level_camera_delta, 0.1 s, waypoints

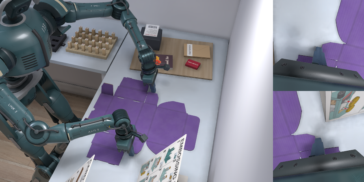R 1 1152 781, 20 98 -5, -27 0 -96, 0. L 106 1151 1153, 21 98 -6, -27 0 -96, 0. Base. Camera 1170, 1 71 71, 100 -2 0

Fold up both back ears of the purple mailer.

R462498514502500500500 L462498510498501501500 B500500500
